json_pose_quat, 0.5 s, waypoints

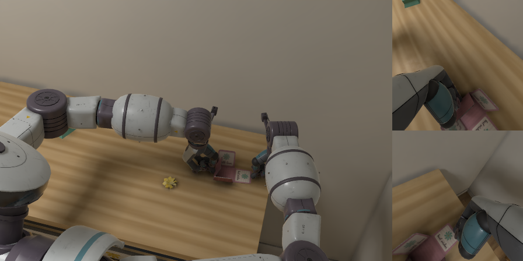R 786 -415 837, -21 57 -79, 47 -65 -59, 0, tips 30 54 100, 26 60 154, 8 55 93. L 759 -270 839, 11 -60 -79, -7 -80 59, 0, tips 30 -55 100, 25 -61 154, 8 -54 93. Base. Camera -297 -539 2055, 69 22 -69, 33 -95 3
{"right": {"position": [0.786, -0.415, 0.837], "rotation": [0.320, -0.909, -0.267, 0.020], "gripper": 0.000, "thumb": [0.030, 0.054, 0.100], "index": [0.026, 0.060, 0.154], "middle": [0.008, 0.055, 0.093]}, "left": {"position": [0.759, -0.270, 0.839], "rotation": [0.315, 0.947, -0.017, 0.061], "gripper": 0.000, "thumb": [0.030, -0.055, 0.100], "index": [0.025, -0.061, 0.154], "middle": [0.008, -0.054, 0.093]}, "base": [0.000, 0.000, 0.000]}

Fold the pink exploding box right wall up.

{"right": {"position": [0.787, -0.411, 0.844], "rotation": [0.321, -0.910, -0.261, 0.020], "thumb": [0.031, 0.054, 0.101], "index": [0.025, 0.062, 0.154]}, "left": {"position": [0.760, -0.273, 0.836], "index": [0.025, -0.063, 0.154]}}
